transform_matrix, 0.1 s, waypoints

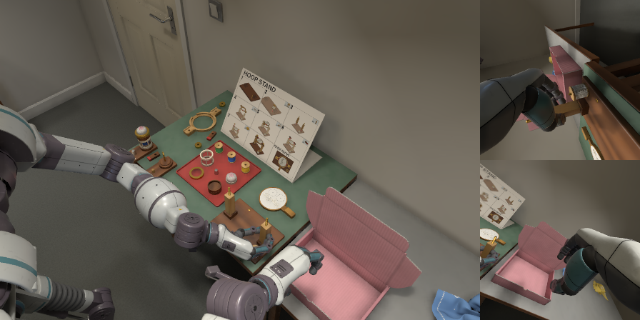R 667 -325 324, 34 3 -94, 88 34 33, 56, tips 21 20 153, 30 96 155, 6 96 154. L 695 -69 83, 86 30 -41, -34 94 -2, 20, tips 17 -36 152, 33 -76 155, 9 -77 154. Base. Camera 430 -628 1164, 22 62 -75, 93 -36 -3
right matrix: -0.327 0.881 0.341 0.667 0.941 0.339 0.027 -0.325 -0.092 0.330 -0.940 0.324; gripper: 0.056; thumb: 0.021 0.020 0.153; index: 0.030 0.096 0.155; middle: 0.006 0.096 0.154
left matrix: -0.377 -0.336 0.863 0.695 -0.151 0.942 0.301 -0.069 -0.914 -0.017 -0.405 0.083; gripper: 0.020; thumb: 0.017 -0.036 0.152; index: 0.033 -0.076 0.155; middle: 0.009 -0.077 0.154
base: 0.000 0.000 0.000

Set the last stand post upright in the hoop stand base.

right matrix: -0.327 0.881 0.340 0.667 0.940 0.339 0.027 -0.324 -0.092 0.329 -0.940 0.324; gripper: 0.055; thumb: 0.022 0.020 0.153
left matrix: -0.374 -0.335 0.865 0.694 -0.151 0.942 0.300 -0.069 -0.915 -0.018 -0.403 0.085; gripper: 0.024; thumb: 0.017 -0.034 0.152; index: 0.034 -0.078 0.155; middle: 0.009 -0.079 0.155
